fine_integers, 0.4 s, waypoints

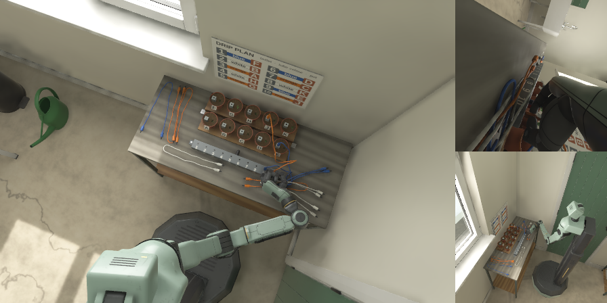R 573 -230 49, 92 21 -34, -21 98 2, 0, tips 21 44 127, 25 68 130, 8 53 78, -13 50 70. Base. Camera 231 -148 1519, 22 10 -97, 38 -92 0
57269,-22988,4867,-1957,19114,1626,0,2088,4353,12725,2456,6791,12993,797,5285,7756,-1348,4969,6963,0,0,0

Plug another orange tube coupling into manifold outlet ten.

57451,-23169,3696,-1952,19120,1609,13,2584,6578,11425,2958,4577,11490,796,5382,7626,-1349,5092,6753,2,0,-7
